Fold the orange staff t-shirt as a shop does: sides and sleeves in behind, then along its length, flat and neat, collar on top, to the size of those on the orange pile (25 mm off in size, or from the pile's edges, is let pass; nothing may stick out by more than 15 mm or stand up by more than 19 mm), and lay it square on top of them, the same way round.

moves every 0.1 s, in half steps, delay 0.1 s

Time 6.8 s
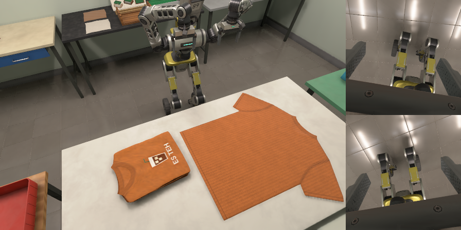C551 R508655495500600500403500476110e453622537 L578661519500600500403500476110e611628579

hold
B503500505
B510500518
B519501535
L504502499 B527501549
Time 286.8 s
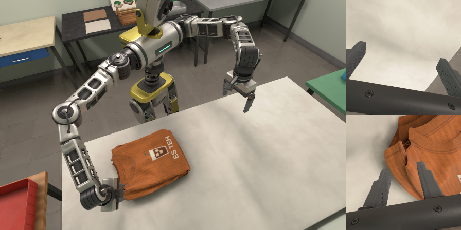C551 R435705307510594533491468594042e399627349 L556647378503600499447503585110e560603450

R511502502498476507500
R511502502498478507500
R511500502498480507500
R510500503498480507500
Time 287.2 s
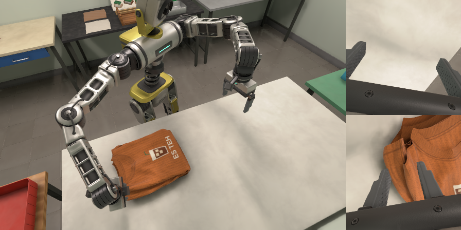C551 R438706308499595532477468592042e403627347 L556647378503600499447503585110e560603450

R510502503498480505500
R510502503498482505500
R508500504498484505500
R507500502498486505500
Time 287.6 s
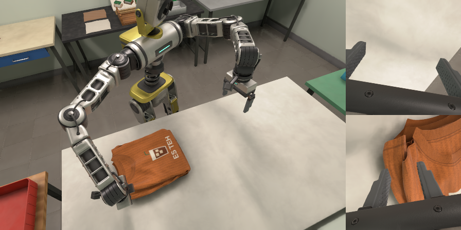C551 R440706309491595530465469588042e405628346 L556647378503600499447503585110e560603450

R507502502499488504500
R505502502499492503500
hold
R499498498500500500500
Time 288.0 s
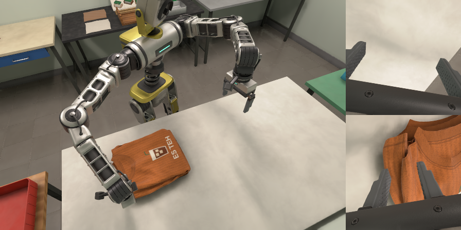C551 R441706309487595528460469586042e406628346 L556647378503600499447503585110e560603450

hold
R500500500
hold
R499504503
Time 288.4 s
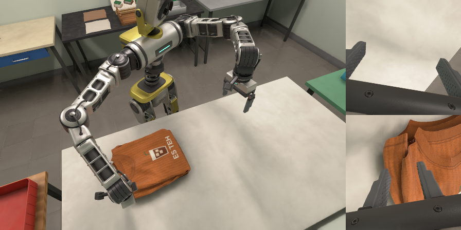C551 R441706309487595528460469586042e406628346 L556647378503600499447503585110e560603450

R499508503
R498512505
R498514505
R498514505
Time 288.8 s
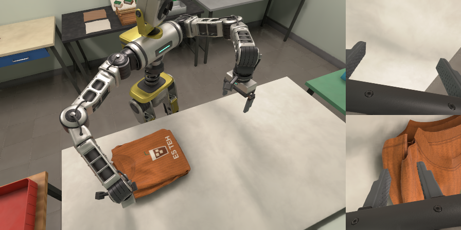C551 R441708310487595529460469586042e406628346 L556647378503600499447503585110e560603450

R498516507
R498516507
R496516506
R496516506
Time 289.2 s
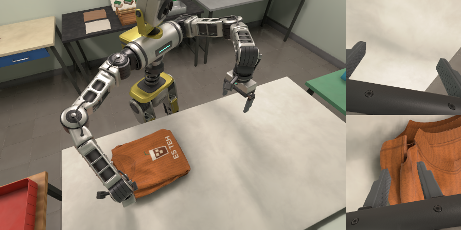C551 R440712311487595529461469586042e406629346 L556647378503600499447503585110e560603450

R498514507
R499510504
R499508503
R499506503
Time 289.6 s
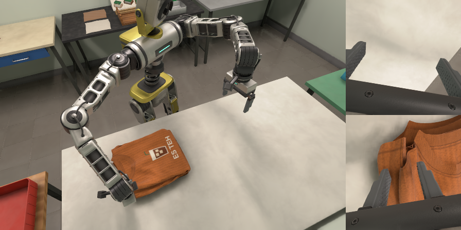C551 R439714312487595529461469586042e406630346 L556647378503600499447503585110e560603450

hold
hold
hold
R502500499500500500492
hold
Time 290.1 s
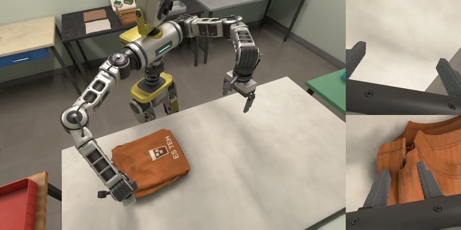C551 R439715312487595529461469586042e405630346 L556647378503600499447503585110e560603450

hold
R500500500500500500492
hold
R500500500500500500492
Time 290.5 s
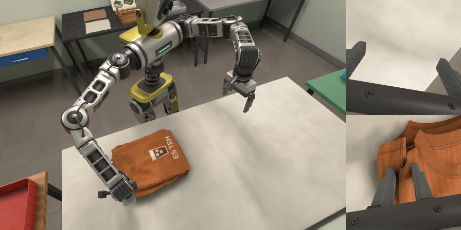C551 R440715312487595529461469586026e406630346 L556647378503600499447503585110e560603450

hold
R500500500500500500492
hold
R500500500500500500497
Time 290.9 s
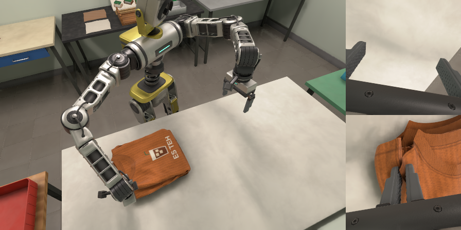C551 R440715312487595529461469586009e406630346 L556647378503600499447503585110e560603450

hold
R500500500500500500497
hold
hold
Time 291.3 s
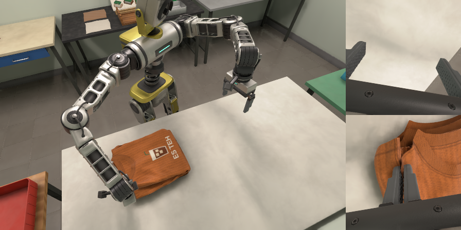C551 R440715312487595529461469586004e406630346 L556647378503600499447503585110e560603450

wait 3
R500492500
R500486500
R500484500
R498484501
R499486498
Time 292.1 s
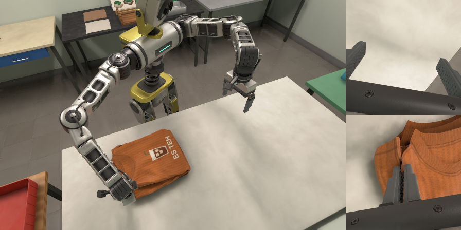C551 R440712312487595528461469586004e404629347 L556647378503600499447503585110e560603450

R501490497
R502494499503500501500
R501498497505500502500
R502500495507500502500
